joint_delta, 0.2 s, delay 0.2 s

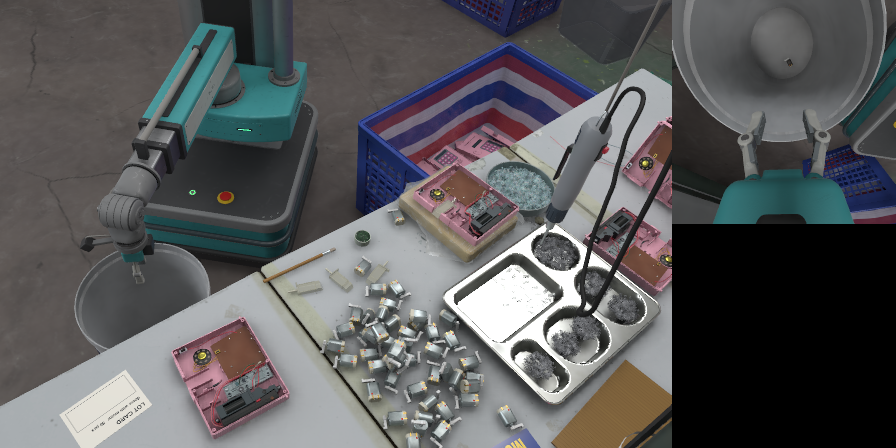R joints 2 37 37 0 -90 -109, 605 -16 444, 0 0 -100, -96 -29 0, 42. Torso joints 140. Camera 1331 491 1570, -64 -7 -76, -16 99 5

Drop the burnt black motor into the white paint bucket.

T521
